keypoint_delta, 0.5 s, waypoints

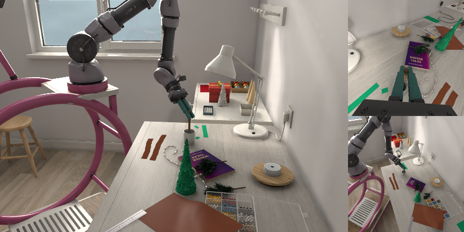R 70 500 1299, 47 64 -61, -79 0 -62, 9. Camera 646, 0 36 93, 100 1 0

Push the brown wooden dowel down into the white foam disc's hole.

R537446409482499485493500498
